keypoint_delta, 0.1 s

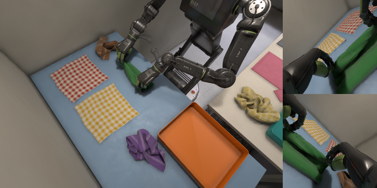R -75 759 631, -25 94 -22, -59 -33 -74, 0, tips 17 45 121, 23 56 124, 6 54 123, -10 43 56, -22 42 51. L 40 784 468, -17 98 -14, 85 22 48, 0, tips 16 -44 121, 23 -56 124, 6 -54 123, -10 -42 56, -22 -42 51. Base. Camera 830, 5 88 46, 100 -5 0

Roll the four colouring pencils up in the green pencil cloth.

R507500505496499498497498498t500507497i499495498m500497498r500500500l500500500 L517495512487496488488493489t501492497i499506498m500503499r500500500l501500500 B500500500
